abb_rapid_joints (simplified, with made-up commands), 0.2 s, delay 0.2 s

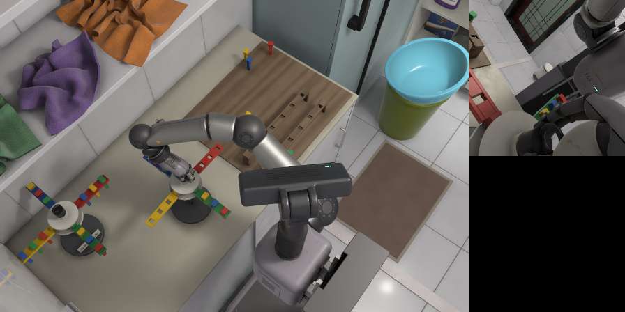R joints 129 4 43 67 161 109 28, 447 -24 1011, 1 0 -100, -98 -20 -1, 23, tips 12 20 104, 20 56 106, 6 57 105, -9 36 47. Torso joints 701. Base. Camera -102 329 2282, 32 -35 -88, -78 -63 -4
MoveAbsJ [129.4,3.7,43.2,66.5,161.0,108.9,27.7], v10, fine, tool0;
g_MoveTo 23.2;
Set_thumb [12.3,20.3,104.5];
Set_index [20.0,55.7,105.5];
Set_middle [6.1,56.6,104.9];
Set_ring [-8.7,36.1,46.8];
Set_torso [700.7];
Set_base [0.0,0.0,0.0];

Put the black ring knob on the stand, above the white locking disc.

MoveAbsJ [125.8,28.8,57.3,83.3,159.8,80.6,89.5], v600, fine, tool0;
g_MoveTo 8.2;
Set_thumb [14.9,41.0,98.4];
Set_index [18.9,46.6,102.2];
Set_middle [5.4,46.5,101.2];
Set_ring [-8.6,36.1,46.7];
